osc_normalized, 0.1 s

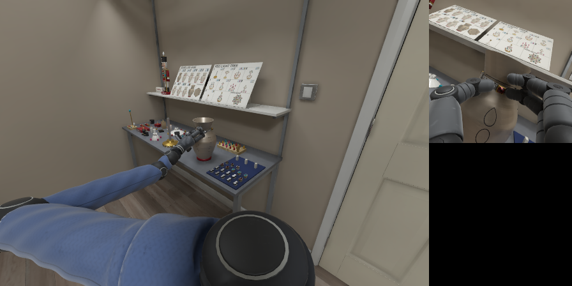R 476 -979 967, -17 -94 28, -89 27 37, 21, tips 0 -23 159, 15 21 160, -15 21 160. Base. Head -72 22. Camera 84 -93 1284, 28 -88 -38, -95 -31 0

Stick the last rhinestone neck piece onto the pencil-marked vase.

[-0.009, -0.003, 0.000, 0.000, 0.000, 0.000, 0.72, 0.000, 0.000, 0.000, 0.000, 0.000, 0.000, 0.000, 0.000, 0.000, 0.000, 0.000, 0.000, 0.000, 0.000]
